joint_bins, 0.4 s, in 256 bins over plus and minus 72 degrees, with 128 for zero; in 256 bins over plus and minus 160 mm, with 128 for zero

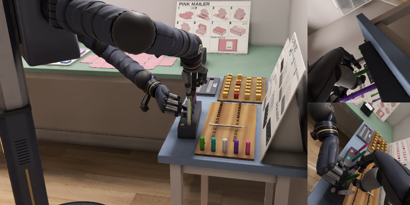R joints 84 84 -106 120 90 -35 -20, 422 -298 130, 0 0 -100, 65 76 0, 20, tips 15 30 125, 24 64 125, 7 65 125, -10 41 66, -21 39 59. L joints 45 0 -93 78 -18 -2 -17, 415 -295 67, 70 -66 -26, 68 73 0, 9, tips 15 -30 124, 16 -64 125, 6 -44 73, -10 -40 66, -22 -39 60. Torso joints 740. Base. Camera -205 -1308 615, 40 83 -39, 89 -45 -5

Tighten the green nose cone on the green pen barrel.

128 128 128 128 128 128 128 52 128 128 128 128 128 128 128 128 128 128 128 128 128 128 128 128 130 127 132 128 126 128 23 128 128 128 128 128 128 128 129 128 128 128 128 128 128 128 128 128 128 128
